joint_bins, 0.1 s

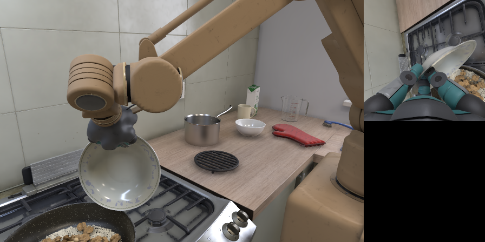R joints -54 42 125 -43 98 -81, 493 386 250, 46 -52 -72, -48 54 -69, 0, tips 0 -14 121, 8 4 119, -7 4 119. Torso joints 232. Camera 11 700 478, 64 -70 -30, -73 -68 2

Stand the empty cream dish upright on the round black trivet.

137 121 128 141 125 127 38 128 128 128 128 128 128 128 128 128 128
